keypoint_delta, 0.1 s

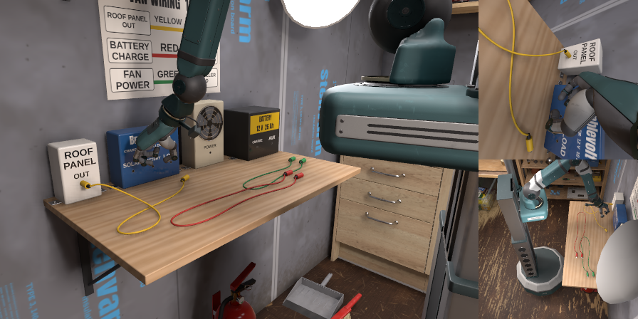R -206 248 837, 5 86 50, -97 16 -16, 13, tips 17 27 106, 17 67 107, 6 44 74. Base. Camera 322, 0 27 96, 100 -1 0

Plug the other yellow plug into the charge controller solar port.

R541516542501508489490499502t500500500i500501500m500500499 B500500500
